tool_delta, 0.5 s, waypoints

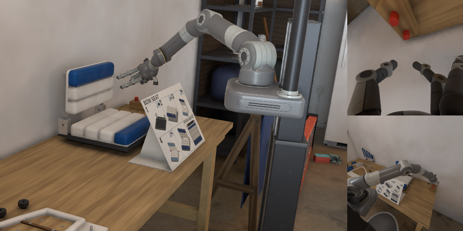R -167 519 2444, -47 67 58, -78 -2 -62, 39, tips 0 -32 175, 30 123 158, 0 30 178, -30 125 157. Base. Camera 679, 2 28 96, 100 -7 0

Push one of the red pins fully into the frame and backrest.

R548501543500500500501t500500500i500501499m500501500r500500500 B500500500
